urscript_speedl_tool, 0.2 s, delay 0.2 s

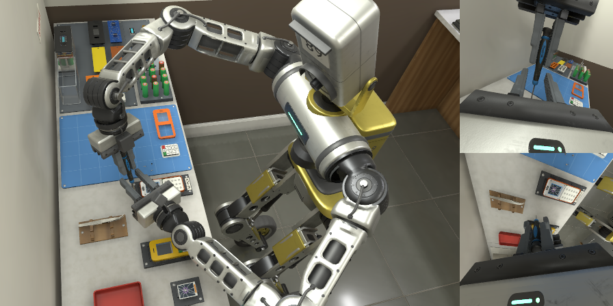R -147 828 582, 20 96 -19, 71 0 71, 16. L -135 862 570, -71 3 71, 71 0 71, 34. Base. Camera 1006, 10 78 61, 99 -12 0

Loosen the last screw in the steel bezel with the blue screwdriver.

speedl(in_tool([0.000, 0.000, 0.000, 0.00, 0.00, 0.00]), a=5) # right
rq_move(255) # right
speedl(in_tool([0.003, 0.001, -0.092, 0.00, -0.04, -0.02]), a=5) # left
rq_move(176) # left
set_base([0.000, 0.000, 0.00])
